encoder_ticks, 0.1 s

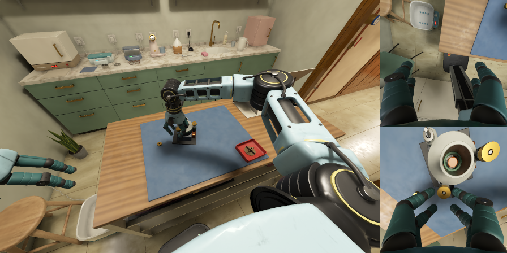R joints 97 40 -104 92 -86 80 7, 512 -173 115, 1 0 -100, -72 -70 0, 30, tips 19 -23 131, 19 23 131, -19 21 131, -19 -21 131. L joints 131 63 -104 125 -62 98 -28, 352 213 296, 0 0 -100, 0 -100 0, 112, tips 19 66 131, 19 -66 131, -19 -66 131, -19 66 131. Torso joints 738. Base. Head -28 47. Camera 124 -38 578, 60 -33 -73, -47 -88 0
3147,2498,866,3095,1073,2959,2129,30,19,-23,131,19,23,131,-19,21,131,-19,-21,131,3538,2759,869,3471,1347,3165,1734,112,19,66,131,19,-66,131,-19,-66,131,-19,66,131,738,0,0,2048,1726,2577

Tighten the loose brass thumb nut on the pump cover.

3151,2522,863,3115,1071,2957,1765,29,19,-23,131,19,23,131,-19,22,131,-19,-22,131,3538,2759,869,3471,1347,3165,1734,112,19,66,131,19,-66,131,-19,-66,131,-19,66,131,738,0,0,2048,1728,2578
